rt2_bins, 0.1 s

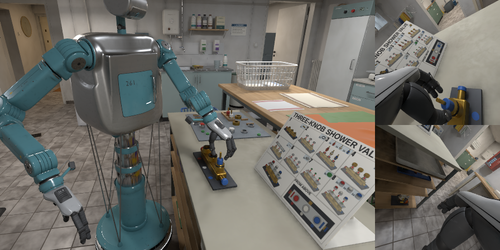R 331 -461 798, 0 0 -100, 100 0 0, 96, tips 15 -12 123, 21 106 124, 4 106 125. L 554 25 916, 0 0 -100, -99 -12 0, 38, tips 16 -20 124, 24 -73 125, 6 -73 126. Base. Camera 915 -680 1337, -56 75 -36, 80 60 1

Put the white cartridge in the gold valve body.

0 128 128 128 128 128 128 0 128 128 128 128 128 128 128 128 128 128 131 134 128 128 128 154 128 128 128 128 128 128 128 128 128 128 128 128
